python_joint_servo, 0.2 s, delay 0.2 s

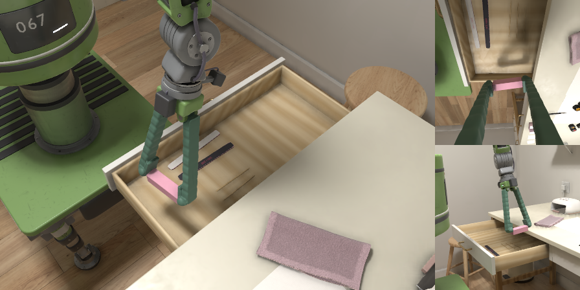R joints -15 61 111 -63 19 -22, 544 33 164, 5 -29 -96, 99 15 1, 89. Torso joints 110. Camera 945 -190 856, -46 41 -79, 66 75 1
arm.servo_j([-0.266, 1.070, 1.941, -1.095, 0.334, -0.377])
arm.gripper.move(0.089)
torso.move(0.110)

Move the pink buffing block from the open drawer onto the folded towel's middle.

arm.servo_j([-0.288, 1.030, 1.826, -0.803, 0.423, -0.743])
arm.gripper.move(0.086)
